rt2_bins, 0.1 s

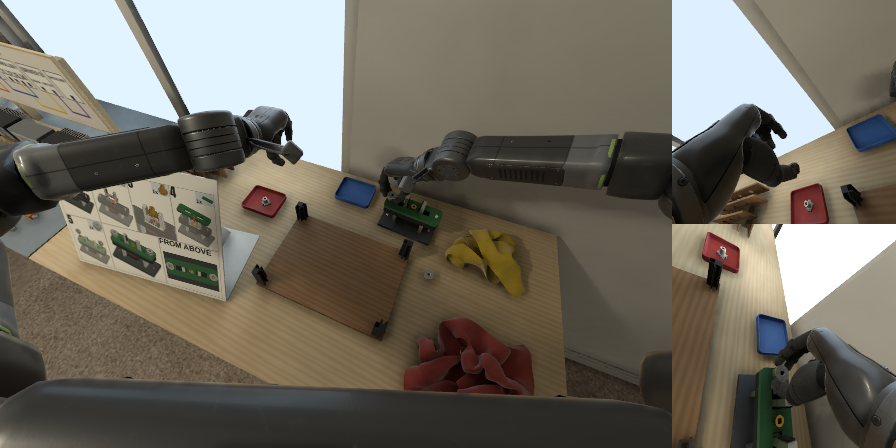R 526 -129 100, 0 0 -100, 77 63 0, 19, tips 15 30 124, 24 63 125, 6 64 125, -9 40 60, -21 39 54. L 515 130 252, 35 -6 -93, -91 21 -36, 26, tips 15 -18 125, 15 -75 126, 6 -43 74, -10 -40 66, -21 -39 60. Base. Head 2 55. Camera 69 3 626, 56 2 -83, 4 -100 0

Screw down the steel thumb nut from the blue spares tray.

0 128 128 128 128 128 104 246 127 128 128 128 128 128 128 128 128 128 128 128 128 129 127 128 128 128 128 128 128 186 128 128 128 128 128 128 128 128 128 128 128 128 128 128 128 128 128 128 128 128
